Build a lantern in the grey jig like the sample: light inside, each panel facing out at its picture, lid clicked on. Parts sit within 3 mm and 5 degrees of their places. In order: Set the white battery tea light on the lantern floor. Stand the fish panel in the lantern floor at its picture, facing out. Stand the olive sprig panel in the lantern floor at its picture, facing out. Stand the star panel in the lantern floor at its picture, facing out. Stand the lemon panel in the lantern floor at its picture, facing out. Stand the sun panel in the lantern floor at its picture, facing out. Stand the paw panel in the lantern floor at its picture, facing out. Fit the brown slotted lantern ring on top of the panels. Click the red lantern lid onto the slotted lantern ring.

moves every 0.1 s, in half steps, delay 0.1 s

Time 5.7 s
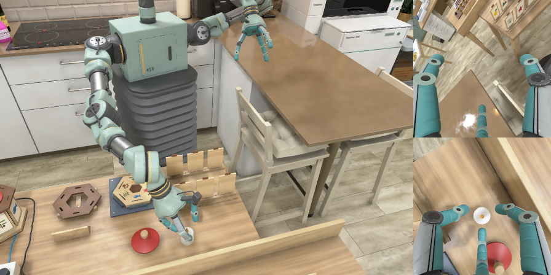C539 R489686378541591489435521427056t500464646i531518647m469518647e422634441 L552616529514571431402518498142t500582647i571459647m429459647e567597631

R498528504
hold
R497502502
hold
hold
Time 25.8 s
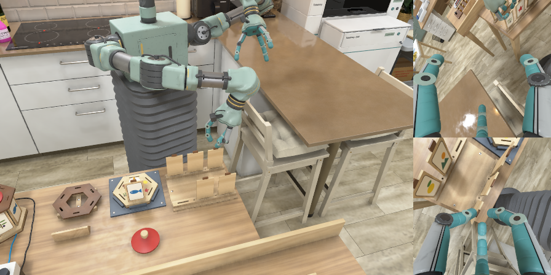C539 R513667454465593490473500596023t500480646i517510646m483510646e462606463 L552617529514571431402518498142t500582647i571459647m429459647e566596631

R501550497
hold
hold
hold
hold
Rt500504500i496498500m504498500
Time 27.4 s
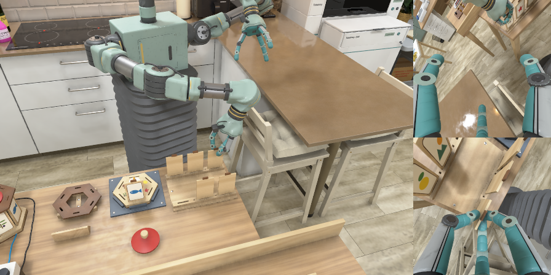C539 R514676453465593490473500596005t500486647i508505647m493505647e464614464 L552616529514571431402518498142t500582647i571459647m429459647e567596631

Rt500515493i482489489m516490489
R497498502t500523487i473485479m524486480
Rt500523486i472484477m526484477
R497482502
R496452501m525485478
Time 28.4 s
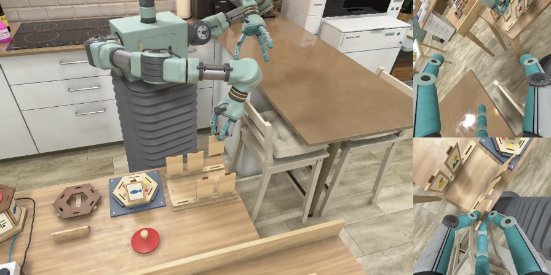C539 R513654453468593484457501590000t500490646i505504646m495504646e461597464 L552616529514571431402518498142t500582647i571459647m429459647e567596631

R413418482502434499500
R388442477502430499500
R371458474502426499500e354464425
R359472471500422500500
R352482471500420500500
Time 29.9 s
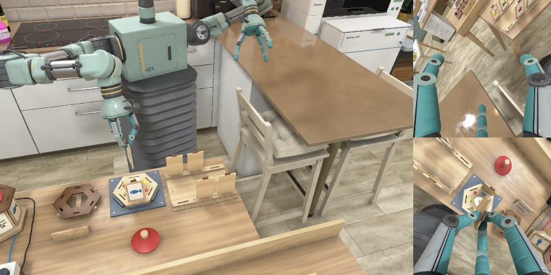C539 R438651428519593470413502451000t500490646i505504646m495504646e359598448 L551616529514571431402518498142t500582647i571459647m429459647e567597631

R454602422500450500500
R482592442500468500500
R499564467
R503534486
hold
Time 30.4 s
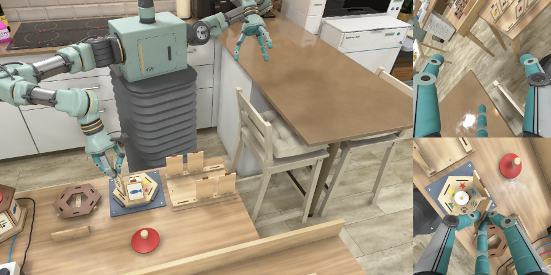C539 R431669415527594478431503428000t500490646i505504646m495504646e348610452 L551616528514571431402518498142t500582647i571459647m429459647e567596631

hold
hold
hold
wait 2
R501498502
R502496503
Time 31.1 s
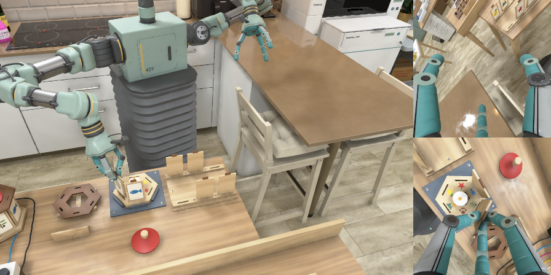C539 R431670415527593477431503428000t500490646i505504646m495504646e348611452 L551616528514571431402518498142t500582647i571459647m429459647e567596631

hold
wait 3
R500498500
hold
R499502498
R500508500
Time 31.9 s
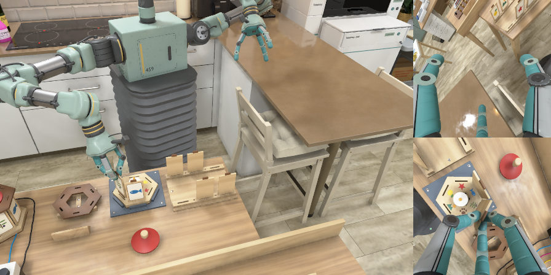C539 R432670415527593477431503428000t500490646i505504646m495504646e349611451 L551616528514571431402518498142t500582647i571459647m429459647e567596631

R498512501
R498514501
R497512502499500498500
R498512504
R498512504496500498500
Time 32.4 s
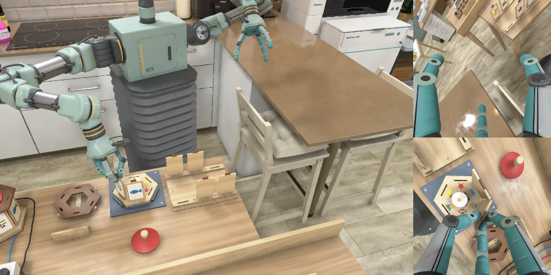C539 R431673415527593477431503428000t500490646i505504646m495504646e349612451 L551616528514571431402518498142t500582647i571459647m429459647e567596631

R498510504
hold
hold
hold
hold
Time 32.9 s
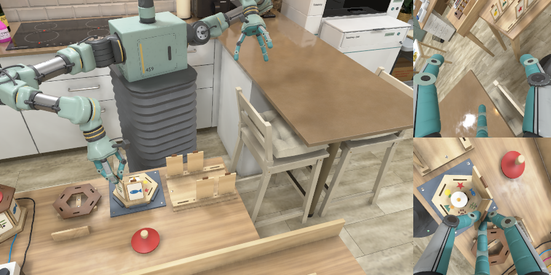C539 R431674415528593476431502428002t500488647i506504646m494504646e348613452 L551616529514571431402518498142t500582647i571459647m429459647e567596631

Rt500518490i478487483m521487484
R498498501t500507497i491495495m509495495
R498496501t500499500i501500500m499500500
Rt500498500i502501500m498501500
R498496501t500497499i502501499m498501499
R498494501t500497499i503502499m497502499
R497494499t500492500i509505500m491504500
R497488499
R497468499t500497500i507503501m493503501
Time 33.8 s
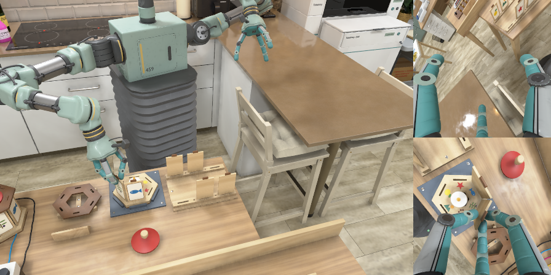C539 R431674415528593476431502428018t500480646i513509646m486508646e348613452 L551616528514571431402518498142t500582647i571459647m429459647e567596631

R500444500
R510426508499494498500t500501500
R528420517498486497500
R560428534494470495500
R589438548492454491500
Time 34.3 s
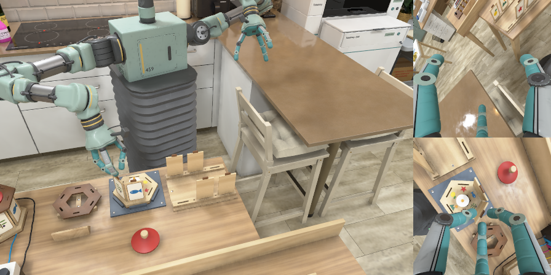C539 R435661417531592476436502423023t500480646i516510646m483510646e349608451 L551616528514571431402518498142t500582647i571459647m429459647e567596631

R611454560489442488500
R623468566490434485500
R628484570490432482500
R631496571494430480500e577508464
R630510569495430479500e583512465
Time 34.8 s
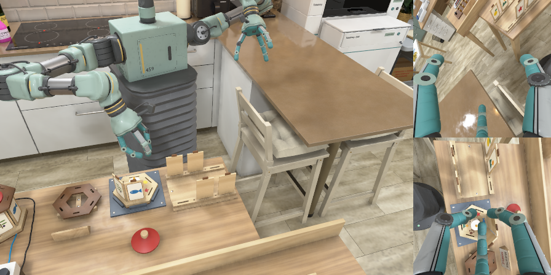C539 R460655430548587488475500403023t500480646i516510646m483510646e362607445 L552616528514571431402518498142t500582647i571459647m429459647e567596631

R630522566498432479500e590522465
R626540564499432481500e596542466
R619554557499438481500e601554470
R597572545500452486500
R571580534500468490500
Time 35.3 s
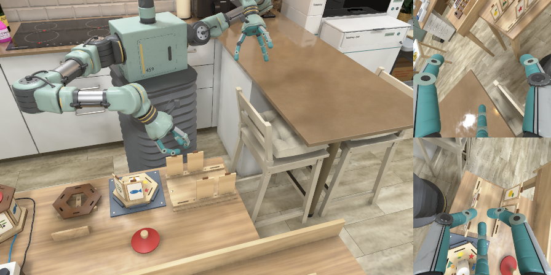C539 R486663443559580512521500402023t500480646i517510646m483510646e381614438 L552616528514571431402518498142t500582647i571459647m429459647e567596631

R540578523501484494500
R516566516
R501542509
hold
hold
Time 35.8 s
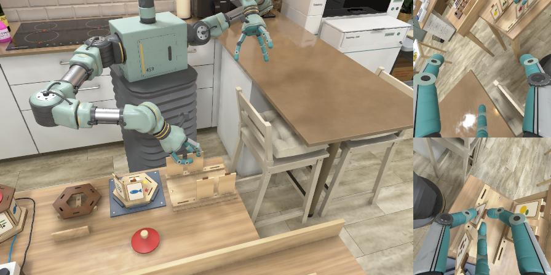C539 R491675446559579517528500404023t500480646i517510646m483510646e386622438 L552616529514571431402518498142t500582647i571459647m429459647e567597631

hold
R498500501
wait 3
R496498501
hold
hold
Rt500504500i496498500m504498500
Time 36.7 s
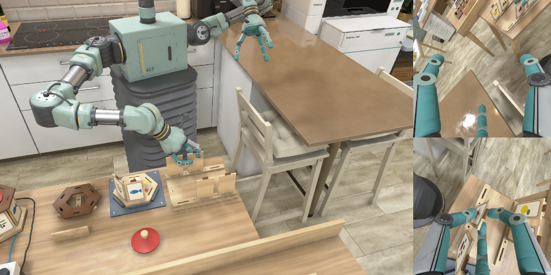C539 R491676446559579517527500404023t500480646i517510646m483510646e386623438 L552616529514571431402518498142t500582647i571459647m429459647e567596631

hold
Rt500504500i496498500
Rt500504500i496498500m504498500
Rt500504500i496498500m504498500
Rt500504500i496497500m504498500
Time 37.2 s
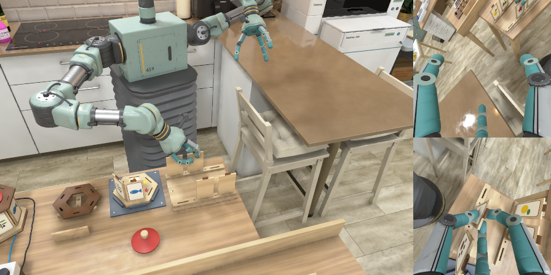C539 R491676446559579517527500404012t500486646i512507647m488507646e386623438 L552616529514571431402518498142t500582647i571459647m429459647e567596631

Rt500504500i496497500m504498500
Rt500499500i496497500m504497500
Rt500499500i500500499m504497500
Rm505497500
Rt500506498i494496497m505496497
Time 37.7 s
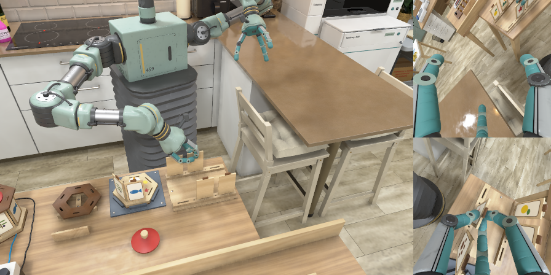C539 R491676446559579517527500404005t500486647i509505646m493505647e386623438 L552616529514571431402518498142t500582647i571459647m429459647e567596631

Rt500515493i483490490m515491489
Rt500522487i474485481m524485479
Rt500523486i473484478m526484477
R498482501
R497456499499504498500
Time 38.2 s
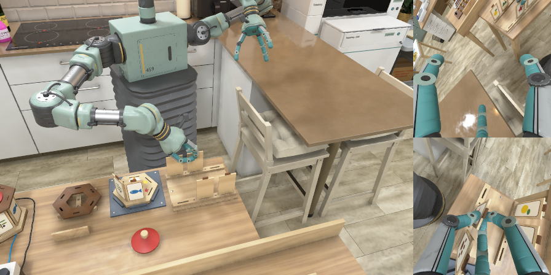C539 R491676446559579517527500404000t500489646i505503645m495503646e386623438 L552616529514571431402518498142t500582647i571459647m429459647e567596631

R495430493499518498500
R493418483500538500500
R487422475500558500500
R482432466502572499500
R475446464502578499500
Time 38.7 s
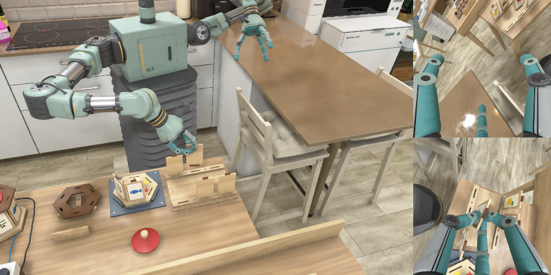C539 R490662442562579500501500400000t500489646i505504645m495503646e383614438 L552616529514571431402518498142t500582647i571459647m429459647e567596631

R467456462502582499500
R458464463502582499500
R449470465500582500500
R446478467499582498500
R441484470499582498500
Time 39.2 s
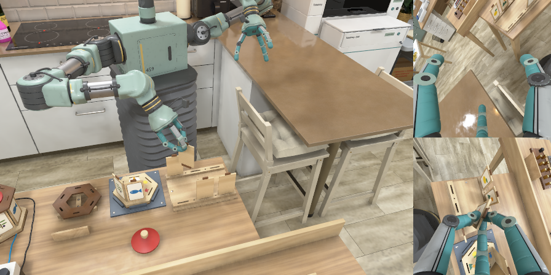C539 R483656434554579470451500413000t500489646i505504645m495503646e381609439 L552616529514571431402518498142t500582647i571459647m429459647e567596631

R440490473499582498500
R438496477502582499500
R438502477500582500500
R438510480500582500500
R440516480500582500500e545474498
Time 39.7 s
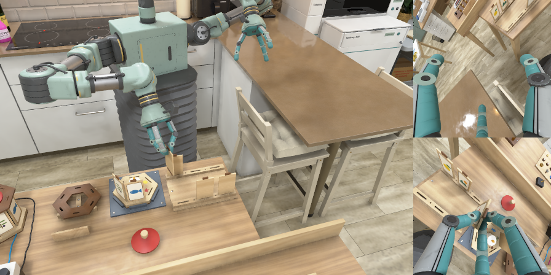C539 R469655427526579444409501459000t500489646i505504645m495503646e386603439 L552616529514571431402518498142t500582647i571459647m429459647e567596631

R444524482500582500500e552464501
R448536485500580500500e560464503
R455548487497578499500e567470503
R464558490497564499500e560490500
R472564495500546500500e548504499
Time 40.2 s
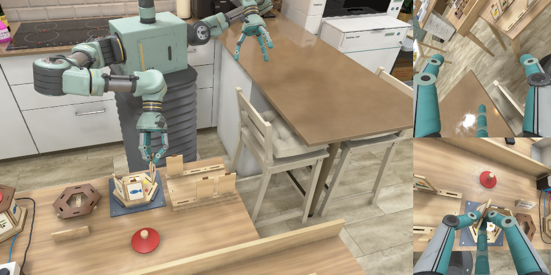C539 R459662424496578438400502508000t500489646i505504645m495503646e395598439 L552616529514571431402518498142t500582647i571459647m429459647e567596631

R482554498500526500500e529514497
Re516508499
hold
R497502502
hold
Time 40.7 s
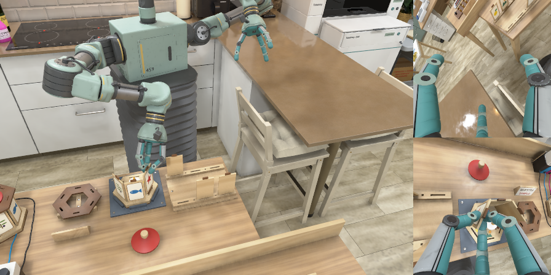C539 R456671423486578439403501524000t500489646i505504645m495503646e401598439 L552616529514571431402518498142t500582647i571459647m429459647e567596632

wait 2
R497500502
R497502502
R497506502
R497510502
R497512502
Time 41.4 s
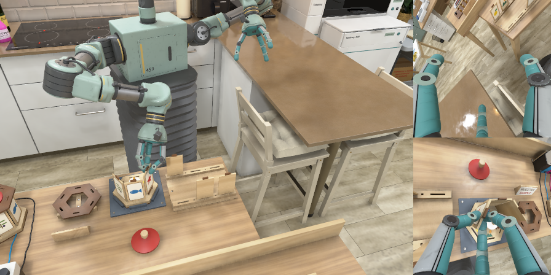C539 R456672423486578439403501524000t500489646i505504645m495503646e402599439 L552616529514571431402518498142t500582647i571459647m429459647e567596632

R497514502
R498514501
R497514499500498500500
R497510499
R496506501
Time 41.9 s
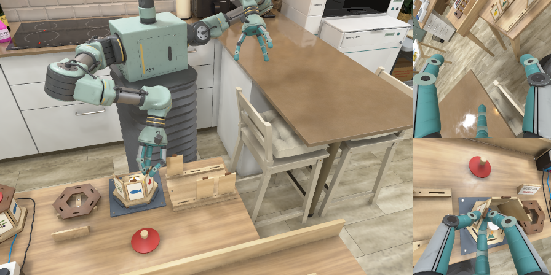C539 R456675423487578439403501523000t500489646i505504645m495503646e402601438 L552616529514571431402518498142t500582647i571459647m429459647e567596632

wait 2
Rt500518490i479487484m521487483
R498498501t500507497i491495495m509495495
Rt500499500i501500500m499500500
R497496499t500498500i501501500m498501500
R496496501t500497499i502501499m497501499
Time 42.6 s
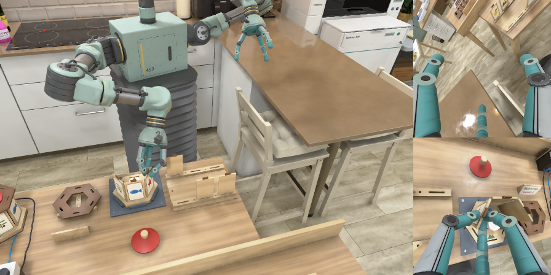C539 R456675423487578439403501523003t500487647i506504646m493504647e402601438 L552616529514571431402518498142t500582647i571459647m429459647e567596632

Rt500497499i503502499m497502499
R494494502t500492500i509505501m491505500
R494488502i509504501
R494464502t500497501
R498436501500496500500
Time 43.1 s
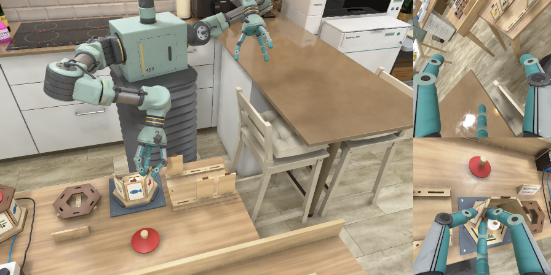C539 R455674423487578439403501523021t500479646i514509646m485509646e402601438 L552616529514571431402518498142t500582647i571459647m429459647e567596632

R509410499500482500500t500501500i502501500
R521400495502464499500i501501501
R540408492502444499500
R556428486500430500500
R571448483500420500500
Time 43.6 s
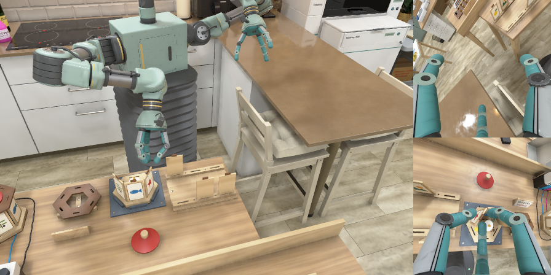C539 R461656422503579439400501496023t500480647i517510647m483510646e394590441 L552616529514571431402518498142t500582647i571459647m429459647e567596632

R580462479500416500500
R585474478500416500500
R586482477500416500500
R587488479500416500500
R587494479499416498500
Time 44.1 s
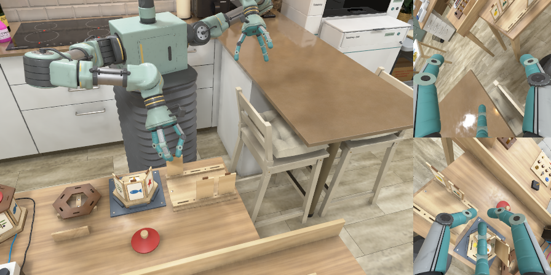C539 R478651418533579449416500446023t500480647i517510647m483510646e390593441 L552616529514571431402518498142t500582647i571459647m429459647e567596631

R591500481499416498500
R590506482499416498500
R587512486499418498500
R583516490499422498500
R579520495499424498500
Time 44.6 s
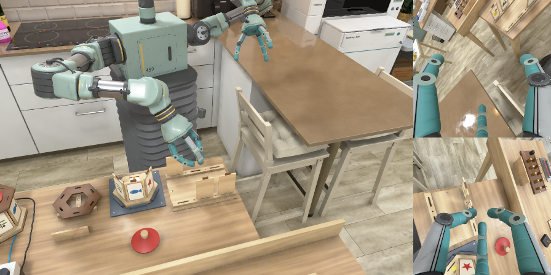C539 R499653415557580479464500407023t500480647i517510647m483510646e396601438 L552616529514571431402518498142t500582647i571459647m429459647e567596632

R574526498499426498500
R571536505501426497500
R566550511501428497500
R558570518501436497500
R546586522498450497500
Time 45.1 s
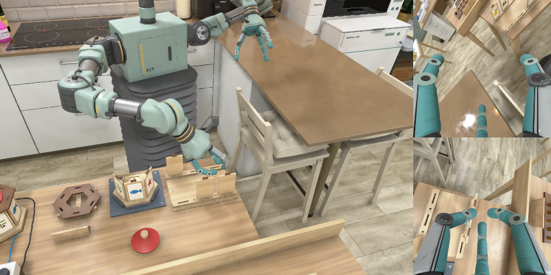C539 R513660416560579507509501400023t500480647i517510647m483510646e409610438 L552616529514571431402518498142t500582647i571459647m429459647e567596632

R528590520498468497500
R512578514
R500552507
hold
hold
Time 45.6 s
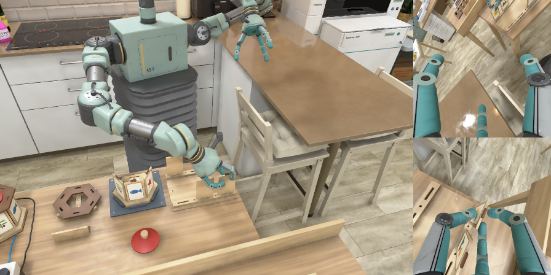C539 R518676419559579517527501404023t500480647i517510647m483510646e419622439 L552616529514571431402518498142t500582647i571459647m429459647e566596632

hold
hold
Rt500505500i495497500m504497500
hold
Rt500505500i495497500
Rt500505500i495497499m504498500
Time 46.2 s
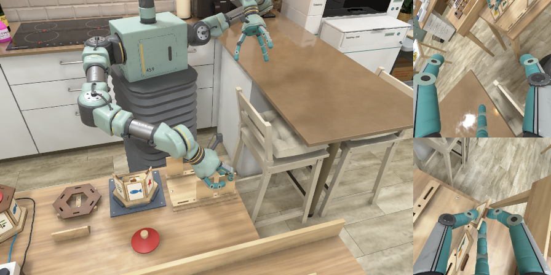C539 R518676419559579517527500404014t500485647i513508647m487508647e419623439 L552616529514571431402518498142t500582647i571459647m429459647e567596632

Rt500505500i495497499m504498500
Rt500505500i495497500m504498500
Rt500501500i500499500m505497500
Ri501500500m505497500
Rt500500499m505497499
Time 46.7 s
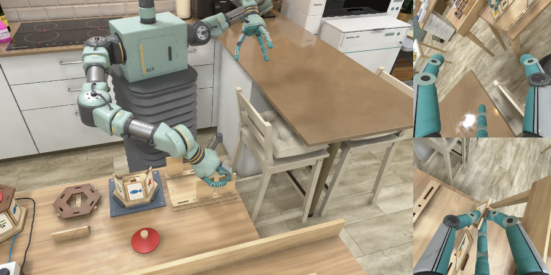C539 R518676419559579517527500404006t500488647i509506647m491506647e419623439 L552616529514571431402518498142t500582647i571459647m429459647e567596632

Rt500506497i494496497m505497497
Rt500515492i483490489m514491489
Rt500522487i475485481m522485481
R497482502t500524485i475484479m525483478
R497456502i475484479m524484479
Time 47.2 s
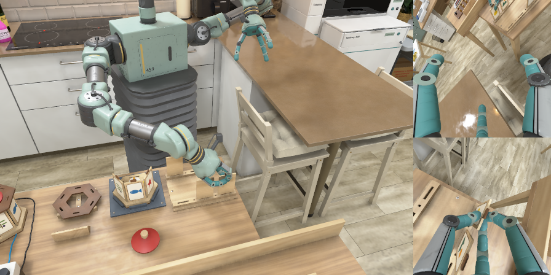C539 R518676419559579517527500404000t500490646i506504645m495504645e419623439 L552616529514571431402518498142t500582647i571459647m429459647e567596632

R490428507500506500500
R479412519500512500500
R458414531501524502500t500522486m525484478
R436426541501534502500
R413442547500542500500
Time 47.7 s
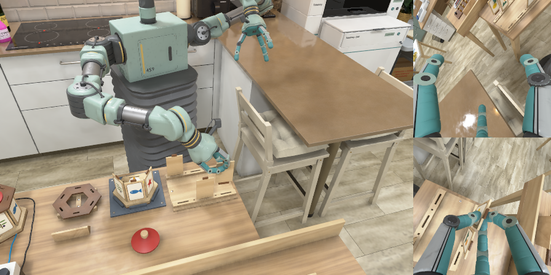C539 R513661423560579510517500401000t500490646i505504645m495504645e410612438 L552616529514571431402518498142t500582647i571459647m429459647e567596632

R394456551502548499500
R376468549502554499500
R361478544502558499500
R350488540502562499500
R344498534502566499500
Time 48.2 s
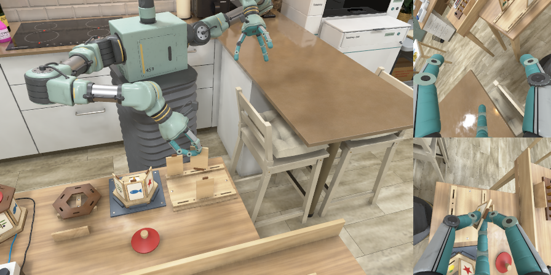C539 R488655431560579487479500402000t500490646i505504645m495504645e383603439 L552616529514571431402518498142t500582647i571459647m429459647e567597632

R341510529503566501500
R343522525502568499500
R355538519502562499500
R375554515502552499500
R405564509502538499500
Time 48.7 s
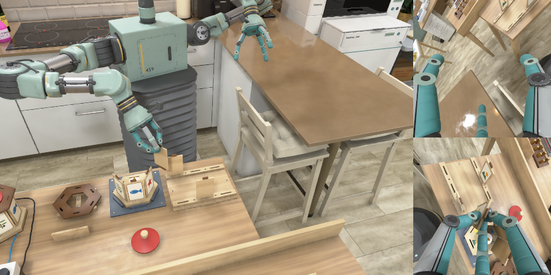C539 R458661435550579463439501421000t500490646i505504645m495504645e359606446 L551616529514571431402518498142t500582647i571459647m429459647e567596631

R439566503
R468554500500512500500
hold
R496512501501502502500
hold
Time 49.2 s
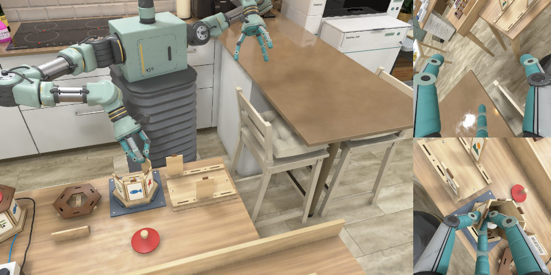C539 R450670435546579458431502428000t500490646i505504645m495504645e355612448 L551616528514571431402518498142t500582647i571459647m429459647e567596631

hold
hold
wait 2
R499498498
R499502498e506496498
R499508498
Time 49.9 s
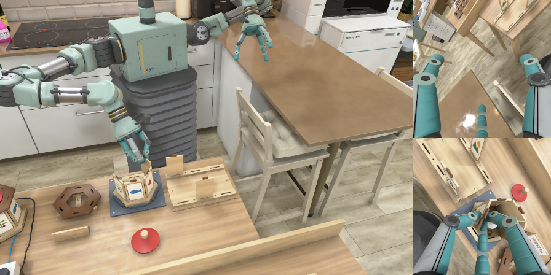C539 R450671435545579459431502427000t500490646i505504645m495504645e355612448 L551616528514571431402518498142t500582647i571459647m429459647e567596631

R498512501
R498514501
R499512503497500499500
R499512503
R499512506497500499500
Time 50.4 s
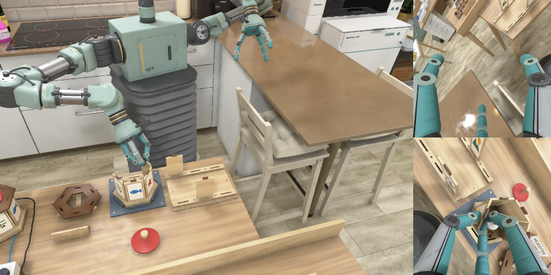C539 R450673434545579458431501427000t500490646i505504645m495504645e355613448 L551616528514571431402518498142t500582647i571459647m429459647e567596631

R499510506497498499500
hold
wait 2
Rt500518489i480487484m521487483
Rt500507497i492495495m508495495
R498496501t500499500i501500500m499500500
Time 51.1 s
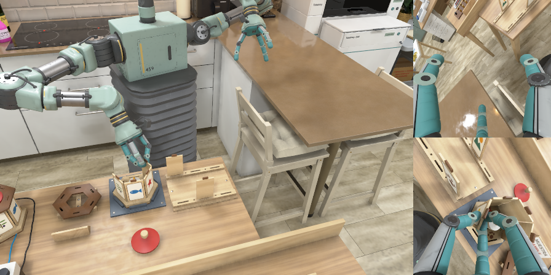C539 R450675435546578458432500427000t500490646i505504645m495504645e356614447 L551616529514571431402518498142t500582647i571459647m429459647e567596631

R497494499t500498500i501501500m498501500
Rt500497500i502501500m497501500
R497494499t500497499i503502499m497502499
R497494499t500492499i508504500m492504500
R497488499t500493500i508504501m492504501
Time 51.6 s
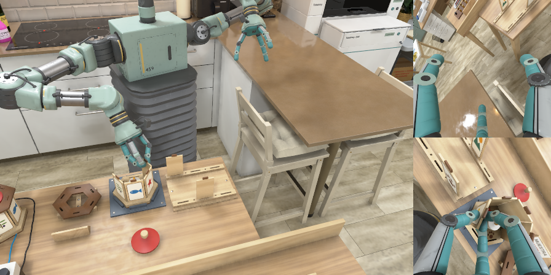C539 R450675435546578458432500427008t500486646i509507645m491507645e355614447 L551616528514571431402518498142t500582647i571459647m429459647e567596631

R497466499t500496500i507503501m493503501
R499438496500498500500t500499501i504501501
R515414480498488501500
R536408461498472501500
R569416438501452502500
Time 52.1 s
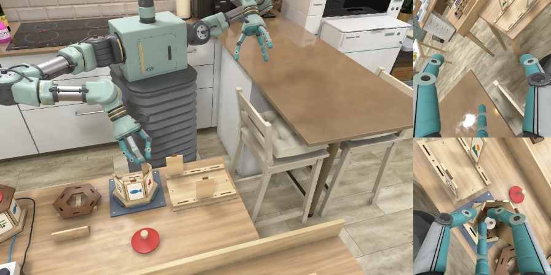C539 R450667434546578458433500426023t500480647i517510646m484510646e354610448 L551616528514571431402518498142t500582647i571459647m429459647e567596631

R595430423501436502500
R613448418502428499500m499500500
R621468422501426497500
R623490432501428497500
R624508444499430498500
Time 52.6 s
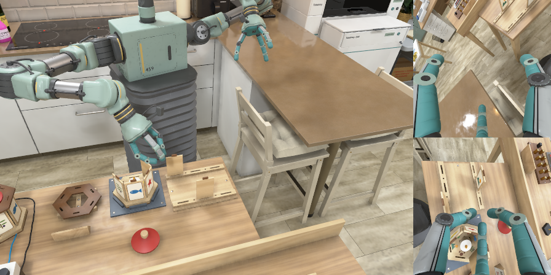C539 R472654418559579484473500404024t500480647i517510646m483510646e371604442 L552616528514571431402518498142t500582647i571459647m429459647e567596631

R625530460499430498500
R622552477498430497500
R603574498498442497500
R576590511498456497500
R542590515
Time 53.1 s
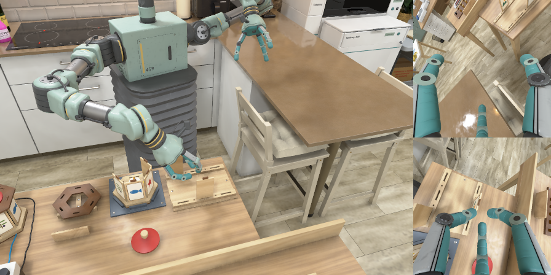C539 R496663413560579512519500402024t500480647i517510646m483510646e399614437 L552616528514571431402518498142t500582647i571459647m429459647e567596631

R516580513499488498500
R501552509
hold
hold
hold
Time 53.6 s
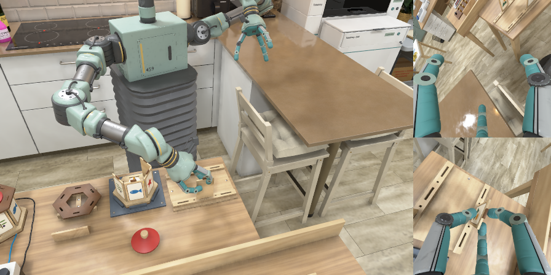C539 R500676415560579517527500404024t500480647i517510646m483510646e402621437 L551616529514571431402518498142t500582647i571459647m429459647e567597631

hold
Rt500505499i497498500m503498500
Ri496498500m504498500
Rt500505500i496498500m504498500
Rt500504500i496498500m504498500
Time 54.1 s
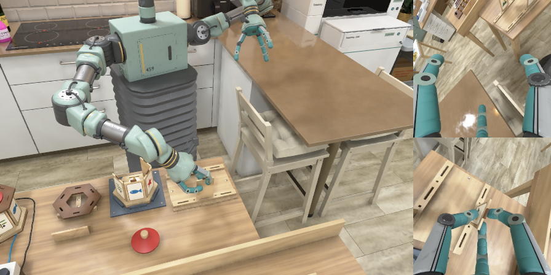C539 R500676415560579517527500404017t500484646i514508646m485509646e402621437 L552616529514571431402518498142t500582647i571459647m429459647e567597631

Rt500504500i496498500m504498500
Rt500504500i496497500m504498500
Rt500504500i496497500m504497500
Rt500499500i496497500m504497500
Rt500499500i500500499m504497500
